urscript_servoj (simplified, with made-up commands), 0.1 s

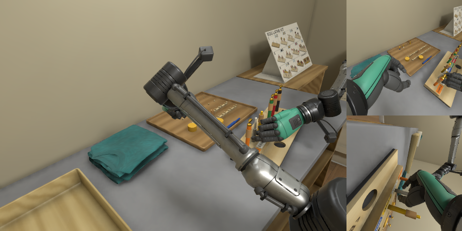R joints 134 24 -102 121 35 -41 14, 529 145 68, 85 16 -50, -17 99 3, 11, tips 15 28 125, 15 65 125, 7 43 71, -10 41 62, -22 40 56. L joints 144 64 -100 66 134 -82 -1, 612 337 194, -20 -53 -82, -94 34 0, 14, tips 15 -26 125, 15 -67 126, 6 -43 74, -10 -40 66, -21 -40 59. Torso joints 72. Base. Camera 256 735 489, 66 -57 -48, -68 -73 -7
right: servoj([2.3441, 0.4133, -1.7796, 2.1122, 0.6143, -0.7207, 0.2501])
right: rq_move(227)
right: set_thumb([0.015, 0.028, 0.125])
right: set_index([0.015, 0.065, 0.125])
right: set_middle([0.007, 0.043, 0.071])
right: set_ring([-0.010, 0.041, 0.062])
right: set_little([-0.022, 0.040, 0.056])
left: servoj([2.5206, 1.1100, -1.7498, 1.1503, 2.3386, -1.4231, -0.0153])
left: rq_move(218)
left: set_thumb([0.015, -0.026, 0.125])
left: set_index([0.015, -0.067, 0.126])
left: set_middle([0.006, -0.043, 0.074])
left: set_ring([-0.010, -0.040, 0.066])
left: set_little([-0.021, -0.040, 0.059])
set_torso([0.072])
set_base([0.000, 0.000, 0.0000])

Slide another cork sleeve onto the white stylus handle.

right: set_thumb([0.015, 0.029, 0.125])
right: set_index([0.014, 0.066, 0.125])
right: set_middle([0.007, 0.043, 0.072])
right: set_ring([-0.010, 0.041, 0.064])
right: set_little([-0.022, 0.040, 0.058])
set_base([0.000, 0.000, -0.0002])
